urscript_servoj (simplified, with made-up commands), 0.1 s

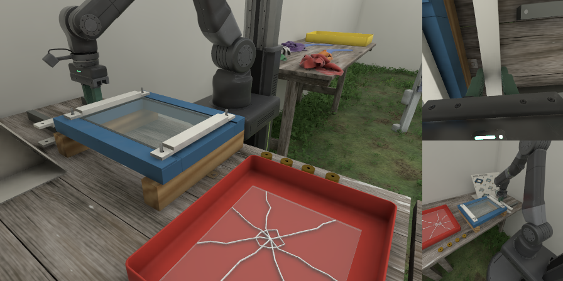R joints 16 37 90 0 52 -15, 502 -194 63, 1 0 -100, -1 -100 0, 29. Torso joints 413. Base. Camera 904 496 336, -73 -51 -46, -58 82 1
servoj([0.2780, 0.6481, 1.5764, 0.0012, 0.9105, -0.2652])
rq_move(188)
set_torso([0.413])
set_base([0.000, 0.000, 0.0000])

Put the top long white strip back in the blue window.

servoj([0.2679, 0.5659, 1.5283, 0.0011, 1.0421, -0.2287])
rq_move(255)
set_base([0.000, 0.000, 0.0002])
